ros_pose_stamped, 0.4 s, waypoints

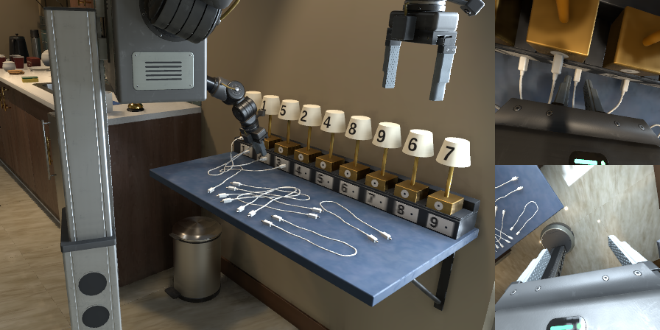R 419 -433 491, 0 0 -100, 0 -100 0, 110. L 563 544 63, 43 16 -89, 34 -94 0, 25. Base. Camera -110 -1039 604, 34 88 -33, 94 -35 3
right_pose: {position: {x: 0.4192, y: -0.4334, z: 0.4909}, orientation: {x: -1.000, y: 0.000, z: 0.001, w: 0.000}}
right_gripper: {position: 0.1100}
left_pose: {position: {x: 0.5633, y: 0.5441, z: 0.0626}, orientation: {x: -0.958, y: -0.167, z: -0.231, w: 0.042}}
left_gripper: {position: 0.0248}
base: {forward: 0.0000, left: 0.0000, turn_left: 0.000}

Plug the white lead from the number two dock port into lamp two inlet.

right_pose: {position: {x: 0.4169, y: -0.4344, z: 0.4919}, orientation: {x: -1.000, y: 0.000, z: 0.000, w: 0.000}}
left_pose: {position: {x: 0.5148, y: 0.5159, z: 0.1132}, orientation: {x: -0.968, y: -0.090, z: -0.234, w: 0.022}}
